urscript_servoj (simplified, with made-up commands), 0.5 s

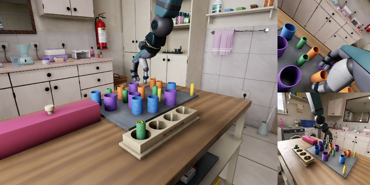R joints 6 59 97 -13 -1, 656 -43 112, -1 -1 -100, 100 -9 -1, 41, tips 15 19 125, 24 75 126, 6 75 126. Torso joints 808. Camera 138 417 274, 72 -62 -30, -66 -75 -2
servoj([0.0973, 1.0359, 1.6984, -0.2308, -0.0144])
rq_move(145)
set_thumb([0.015, 0.019, 0.125])
set_index([0.024, 0.075, 0.126])
set_middle([0.006, 0.075, 0.126])
set_torso([0.808])

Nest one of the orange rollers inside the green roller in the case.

servoj([0.1440, 1.1249, 1.5345, -0.1678, -0.0007])
rq_move(144)
